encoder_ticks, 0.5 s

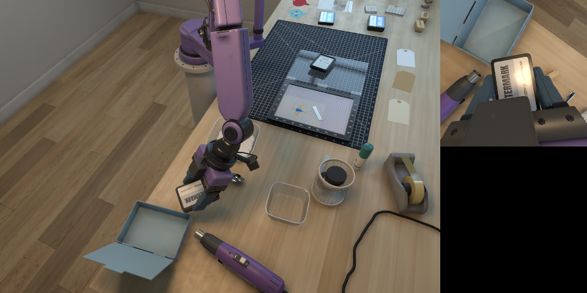R joints -14 28 36 112 -53 39 119, 471 -163 78, -3 -51 -86, -100 -2 5, 64. Camera 818 -189 683, -59 17 -79, 34 94 -6
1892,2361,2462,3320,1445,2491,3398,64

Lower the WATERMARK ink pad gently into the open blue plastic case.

1958,2359,2559,3112,1564,2649,3407,54
